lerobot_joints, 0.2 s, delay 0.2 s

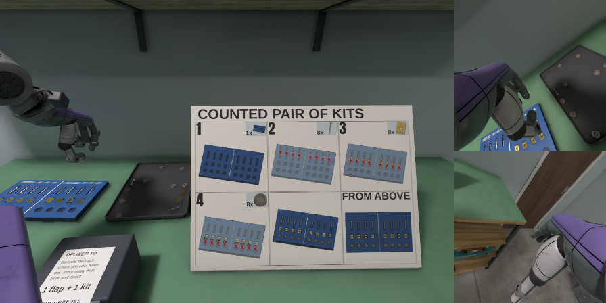R joints -52 63 134 130 106 -79 19, 332 -398 239, 17 0 -98, 98 0 17, 96, tips 15 -12 123, 21 106 124, 4 106 125, -13 107 122. L joints 98 137 -63 116 89 -53 35, 275 601 138, 2 3 -100, -71 -70 -3, 13, tips 17 -27 106, 17 -67 107, 6 -44 74, -10 -40 66. Torso joints 257. Base. Head 45 27. Camera 195 65 369, 63 63 -45, 71 -71 0
{"right_j1.pos": -52.3, "right_j2.pos": 62.7, "right_j3.pos": 134.1, "right_j4.pos": 130.1, "right_j5.pos": 105.9, "right_j6.pos": -78.7, "right_j7.pos": 18.9, "right_grip.pos": 100, "right_thumb_x.pos": 15.0, "right_thumb_y.pos": -12.1, "right_thumb_z.pos": 123.1, "right_index_x.pos": 21.1, "right_index_y.pos": 105.7, "right_index_z.pos": 124.2, "right_middle_x.pos": 4.0, "right_middle_y.pos": 106.4, "right_middle_z.pos": 125.3, "right_ring_x.pos": -12.5, "right_ring_y.pos": 106.8, "right_ring_z.pos": 121.6, "left_j1.pos": 98.5, "left_j2.pos": 136.8, "left_j3.pos": -63.2, "left_j4.pos": 116.0, "left_j5.pos": 89.3, "left_j6.pos": -53.5, "left_j7.pos": 35.4, "left_grip.pos": 13, "left_thumb_x.pos": 17.1, "left_thumb_y.pos": -27.4, "left_thumb_z.pos": 106.3, "left_index_x.pos": 17.5, "left_index_y.pos": -66.7, "left_index_z.pos": 107.3, "left_middle_x.pos": 6.5, "left_middle_y.pos": -43.6, "left_middle_z.pos": 74.0, "left_ring_x.pos": -9.7, "left_ring_y.pos": -40.0, "left_ring_z.pos": 65.9, "t1.pos": 256.7, "forward.pos": 0.0, "left.pos": 0.0, "turn_left.pos": 0.0, "pan.pos": 45.1, "tilt.pos": 26.5}

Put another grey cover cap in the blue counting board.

{"right_j1.pos": -52.3, "right_j2.pos": 62.7, "right_j3.pos": 134.0, "right_j4.pos": 130.1, "right_j5.pos": 105.9, "right_j6.pos": -78.6, "right_j7.pos": 18.8, "right_grip.pos": 100, "right_thumb_x.pos": 14.9, "right_thumb_y.pos": -12.0, "right_thumb_z.pos": 123.1, "right_index_x.pos": 21.1, "right_index_y.pos": 105.6, "right_index_z.pos": 124.3, "right_middle_x.pos": 3.9, "right_middle_y.pos": 106.3, "right_middle_z.pos": 125.3, "right_ring_x.pos": -12.6, "right_ring_y.pos": 106.7, "right_ring_z.pos": 121.6, "left_j1.pos": 95.4, "left_j2.pos": 130.2, "left_j3.pos": -75.5, "left_j4.pos": 123.0, "left_j5.pos": 66.0, "left_j6.pos": -46.0, "left_j7.pos": 61.4, "left_grip.pos": 13, "left_thumb_x.pos": 17.1, "left_thumb_y.pos": -27.4, "left_thumb_z.pos": 106.3, "left_index_x.pos": 17.5, "left_index_y.pos": -66.7, "left_index_z.pos": 107.2, "left_middle_x.pos": 6.5, "left_middle_y.pos": -43.6, "left_middle_z.pos": 74.1, "left_ring_x.pos": -9.7, "left_ring_y.pos": -40.0, "left_ring_z.pos": 66.0, "t1.pos": 256.8, "forward.pos": 0.1, "left.pos": 0.0, "turn_left.pos": 0.0, "pan.pos": 45.1, "tilt.pos": 26.5}
